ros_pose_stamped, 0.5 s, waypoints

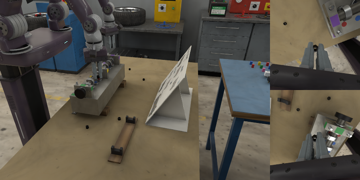R 442 -181 222, 1 0 -100, -87 -50 -1, 12. L 348 259 212, 0 2 -100, -59 -81 -2, 12. Base. Camera 807 -970 627, -21 85 -49, 97 24 0
right_pose: {position: {x: 0.4423, y: -0.1808, z: 0.2219}, orientation: {x: -0.865, y: 0.502, z: -0.003, w: 0.005}}
right_gripper: {position: 0.0121}
left_pose: {position: {x: 0.3475, y: 0.2589, z: 0.2123}, orientation: {x: -0.950, y: 0.312, z: 0.003, w: 0.009}}
left_gripper: {position: 0.0121}
base: {forward: 0.0000, left: 0.0000, turn_left: 0.000}

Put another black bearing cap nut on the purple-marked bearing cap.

right_pose: {position: {x: 0.4049, y: -0.2070, z: 0.2157}, orientation: {x: -0.963, y: 0.270, z: 0.000, w: 0.002}}
right_gripper: {position: 0.0000}
left_pose: {position: {x: 0.3490, y: 0.1923, z: 0.2148}, orientation: {x: -0.965, y: 0.264, z: 0.003, w: 0.005}}
left_gripper: {position: 0.0004}
base: {forward: -0.0001, left: 0.0001, turn_left: 0.000}
